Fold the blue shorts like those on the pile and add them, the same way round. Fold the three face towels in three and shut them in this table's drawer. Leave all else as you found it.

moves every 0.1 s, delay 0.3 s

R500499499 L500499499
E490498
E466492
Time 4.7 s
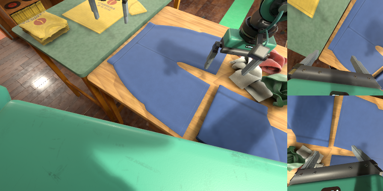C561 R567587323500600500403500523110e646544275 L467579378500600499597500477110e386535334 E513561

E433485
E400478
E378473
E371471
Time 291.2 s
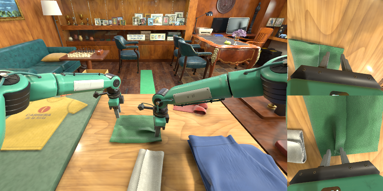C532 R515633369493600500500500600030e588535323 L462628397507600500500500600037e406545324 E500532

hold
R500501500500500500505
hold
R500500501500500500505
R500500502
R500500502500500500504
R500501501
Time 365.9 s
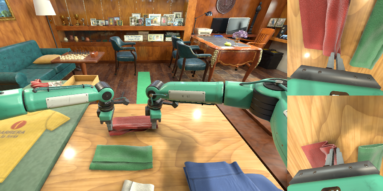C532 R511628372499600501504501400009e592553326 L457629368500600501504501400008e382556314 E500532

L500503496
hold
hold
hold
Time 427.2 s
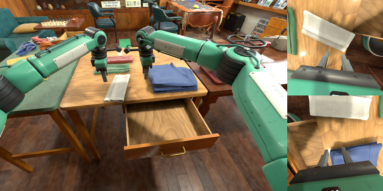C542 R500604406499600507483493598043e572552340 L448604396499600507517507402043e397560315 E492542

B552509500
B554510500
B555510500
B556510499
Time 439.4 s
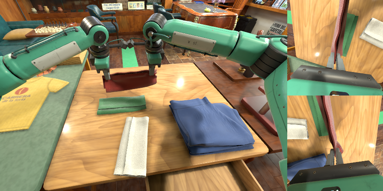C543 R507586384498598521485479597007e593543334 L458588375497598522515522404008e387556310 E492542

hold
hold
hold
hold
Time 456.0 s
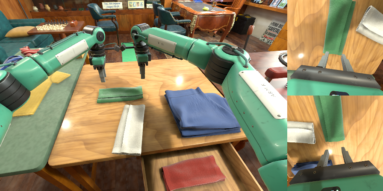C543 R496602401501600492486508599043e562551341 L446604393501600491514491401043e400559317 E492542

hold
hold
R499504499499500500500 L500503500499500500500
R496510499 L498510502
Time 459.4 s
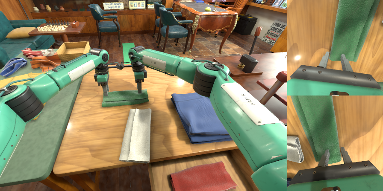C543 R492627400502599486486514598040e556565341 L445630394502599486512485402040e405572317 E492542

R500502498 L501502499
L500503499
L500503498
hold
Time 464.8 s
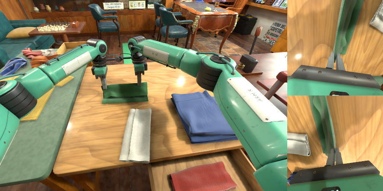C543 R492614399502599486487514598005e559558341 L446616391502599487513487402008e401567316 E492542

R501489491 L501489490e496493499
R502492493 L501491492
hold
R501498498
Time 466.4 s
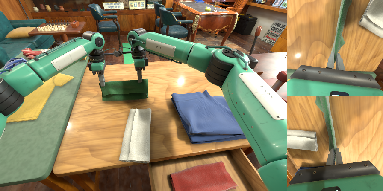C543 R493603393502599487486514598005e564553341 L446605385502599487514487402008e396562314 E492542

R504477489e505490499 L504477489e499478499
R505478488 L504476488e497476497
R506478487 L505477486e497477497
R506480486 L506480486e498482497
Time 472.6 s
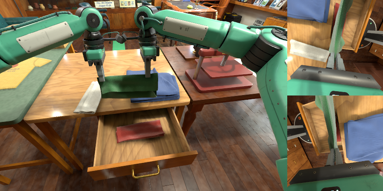C543 R503580369502599486485514598005e585538336 L456582361502599486515486402008e386542308 E492542

R508501481 L508502480
R510503477 L510504476
R510506475 L510506474
R510508475 L509507474
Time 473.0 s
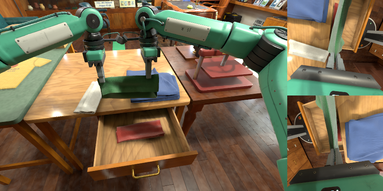C543 R504581366502599486485514598005e588538335 L458582358502599486515486402008e385542307 E492542

R509508475 L509509475e496503498
R509509476 L509510475
R509511476 L509511475
R508512476500499500500 L508512476
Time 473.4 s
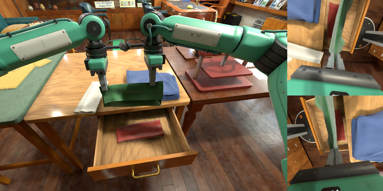C543 R509584354502599486485514598005e596540333 L462586346502599486515486402008e383544306 E492542

R507513478 L507514477
R507515478 L507515478
R507517479e511506496 L507517479
R507518479 L507518479500499499500
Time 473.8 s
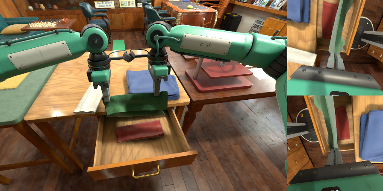C542 R512589346502599487485514598005e602543331 L465591337502599486515486402008e381546305 E492542

R507518480 L506518480e497507499
R506519481 L506519481
R505520483 L505521483499500500500
R504523485 L504523485
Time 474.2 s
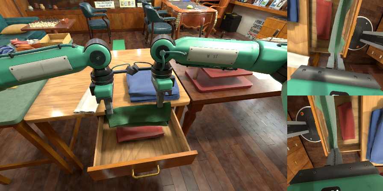C542 R515598336502599486485514598005e606546329 L469599327503599487515487402008e380550305 E492542

R503524488 L504524488
R503524489499500500500 L503525489499500500500
R503525490 L502525491
R502526491 L502526491
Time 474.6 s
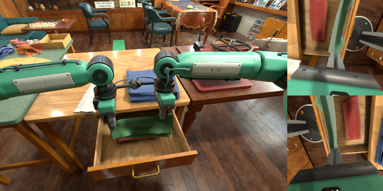C542 R517607331502599486485514598005e608551329 L470608322503599486515486402008e380555305 E492542

R501526492499500500500 L502526492499500500500
R501526492 L501526492e500513500
R501526492499500500500e500511501 L501527493
R501524492 L501525493499500500500
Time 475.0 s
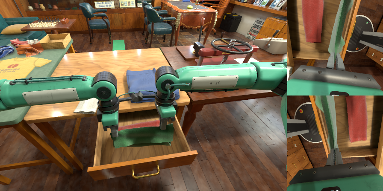C542 R518618327502599485484515598005e609557329 L472619318502599485515485402008e380562306 E492542

R501520494499500500500 L500520494
R501514496 L500514496
R500507497 L500507497
L500502498
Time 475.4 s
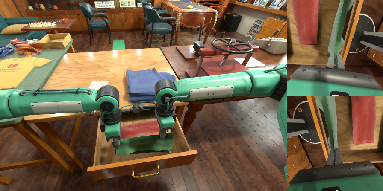C542 R518629324503599484485517597005e609562329 L472630315502599483515483403008e380567306 E492542

hold
hold
hold
hold
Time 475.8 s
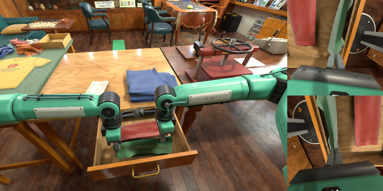C542 R519632323503599483485517597005e609563329 L472633314503599483515483403008e380568306 E492542

hold
hold
hold
R500500499501500500500 L501502498501500500500
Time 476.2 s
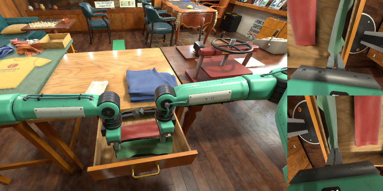C542 R519632323503599483485517597005e609563329 L472633314503599483515483403008e380568306 E492542

R500501498503500500500 L501504496502500500500
R501502496505500501500 L502507494504499500500
R501504495505500501500 L501510493505499501500
R501506494505500501500 L501512492505500501500
R500508494504500501500 L501512493504500501500
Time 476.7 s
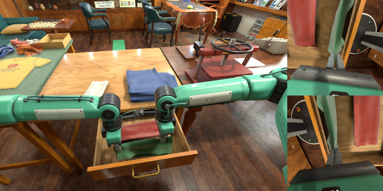C542 R519632323502599487484513598005e610563328 L473635313503599487516486402008e381569306 E492542

R500509496503500500500 L501512495503500500500
R501510499502499500500 L500512498
R500511503500499500500 L499512502500499500500
R499511506499499500500 L498511506499499500500
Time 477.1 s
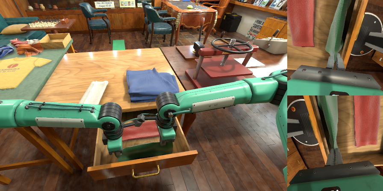C542 R519636321501600493484507598005e610565328 L473641311502600493516493402008e381572306 E492542

R499510507498499499500 L498510508498499500500e501503500
R499510508498499499500 L499510508498499499500e502503500
R498510508498499500500 L499509508498499499500
R498509508 L498509507498499500500
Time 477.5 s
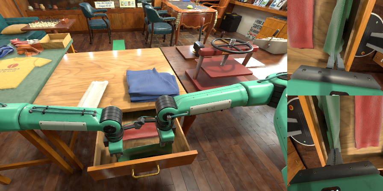C542 R519641324502600491483509598005e609567329 L473646313502600491517491402008e381575305 E492542

R499509509499499500500 L498508508498499500500
R499509509498499499500 L499508508
R498509509 L499507508499499499500
R498509509499500500500 L498507508498499499500
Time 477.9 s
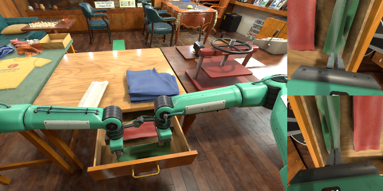C542 R518646328502599488481512597005e608570329 L472651317502599487518487403008e382577305 E492542

R499509509499500500500 L498507508
R499508510499499500500 L499507509499500500500
R498508510499499500500 L499507509499499500500
R498509509498500500500 L498506509499499500500
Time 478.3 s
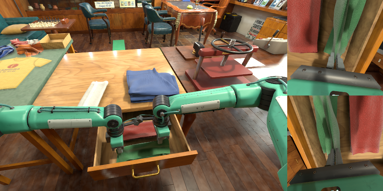C542 R518650332503599486481514597005e606572330 L472654321504599485519485403008e382579305 E492542

R498509509 L498506509499499500500
R499509509499499500500 L499506508498500500500
R499509509 L499507508
R499509508 L498507508
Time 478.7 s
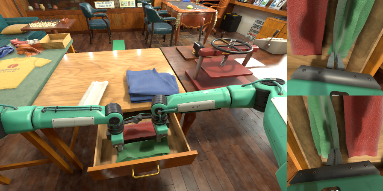C542 R517654336503599484481517597005e604574330 L471657325504599484520483403008e384580305 E492542

R499508506 L498506506
R499506504 L499504505
R500503502
L499502500
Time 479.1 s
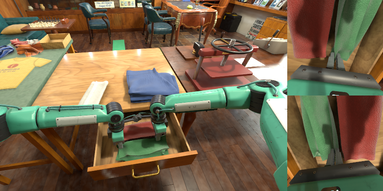C542 R516658340503599483480517596005e602576331 L470660328504598482520482404008e385582306 E492542

hold
hold
R500498499500500499500 L500498499500499500500
R500497499 L500494499499499500500
R500495498499499499500 L500489499498499499500
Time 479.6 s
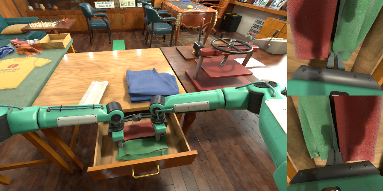C542 R516659341503599483480517596005e601577331 L470661329504598482520482404008e385582306 E492542

R500494497 L500485498497499499500
R500493496500498500500e499494501 L500484496496498499500e499492502
R500493495 L501484494496498499500
R500493495500498500500 L502485491496498499500
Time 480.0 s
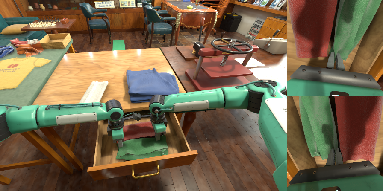C542 R516657340505598482479518596005e601576331 L471656329505598479521478405008e384581306 E492542

R500493494 L502485490496499499500
R500493494500498500500 L502486490496499499500
R500494494 L503487489496498499500
R500495494499498500500 L503487488496498499500
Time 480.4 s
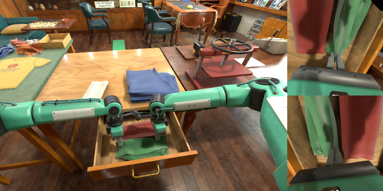C542 R516655338505598483477518596005e601574332 L471650326507596474523473406008e383578306 E492542

R500495494 L502487488496498499500
R499495494499498500500 L502488488497498499500
R499495494 L503489487497499499500
R499495495499498499500 L503491487496499499500
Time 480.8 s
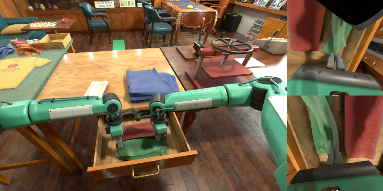C542 R516653336505598482475519595005e602573331 L472645321509595469525468409008e382577305 E492542

R500495495499498499500 L504492486496498499500
R499496495 L504493484496498499500
R499496495499499500500 L504494484496499499500
R499497496 L503496487497500499500
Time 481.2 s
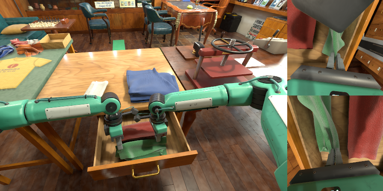C542 R516651334506598481472520594005e601572332 L474641316511593465527463411008e381577305 E492542

R499498497499499500500 L502498490498499499500
Le501498501
L501499498499500500500
hold
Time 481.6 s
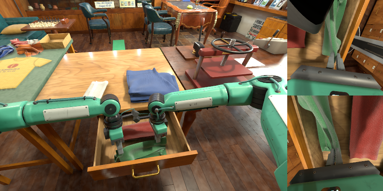C542 R515650332506598480471521593005e601572332 L475639310513591461528459413008e380577304 E492542

L500499499
hold
hold
hold
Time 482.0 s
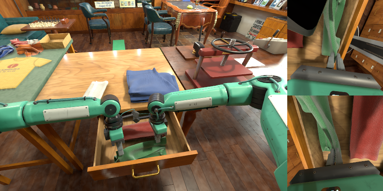C542 R515650332506598480471521593005e601572332 L475639310513591460527458413008e381577304 E492542

R500499501 L499499502500501500500
R500499502500501499500 L498499505
R500499504500502499500 L498499509499502500505
R500500505499502500500 L497500512499503500500
R501500506499502500500 L497500513500503500500
R501500506499502500500 L497500512500503500500
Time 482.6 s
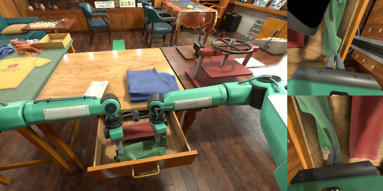C542 R515650334507598479473522594005e601572332 L475639314512591459525458413008e381577305 E492542

R501500506500502500500 L496502512501503500500
R501501505500502499500 L496504512
R501501505499502499500 L497506511501501500500
R500501505499502500500 L497507511501502501500e505500503
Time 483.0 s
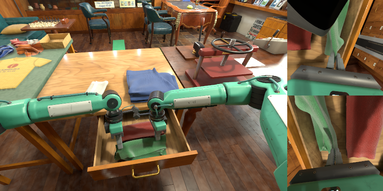C542 R516650337506597478476523594005e601572332 L473640319510591459522458412008e383577306 E492542

R500501505 L497508510501502501500e505500503
R501501505500501500500 L497509510502502500500e504502502
R501502504500502499500 L497510510502502500500e502502501
R500502504 L497509510503501501500e504502502
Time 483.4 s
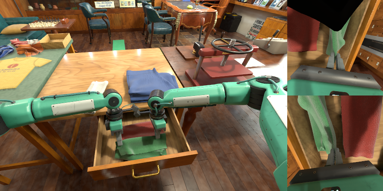C542 R516651339505597477478524595005e600573332 L472644324509591460520459411008e384578307 E492542

R500502504500501500500 L497509510503501501500
R500502504500502500500 L497510509504502501500
R500502503 L498510509504502500500
R500502503500501500500 L498511509504502501500
